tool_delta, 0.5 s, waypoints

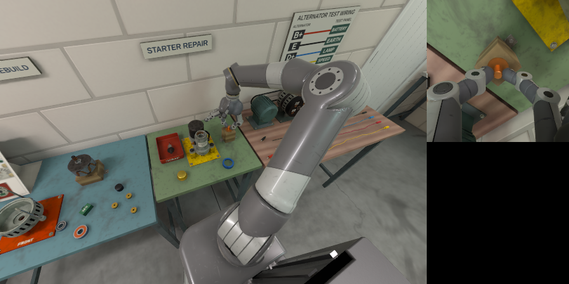R 86 615 637, 0 100 0, -88 0 47, 11, tips 0 -18 176, 30 124 157, 0 16 178, -30 123 158. Camera 722, 0 76 64, 100 0 0

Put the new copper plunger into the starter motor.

R500500484500500500489t500529484i500487510m500458474r500487510
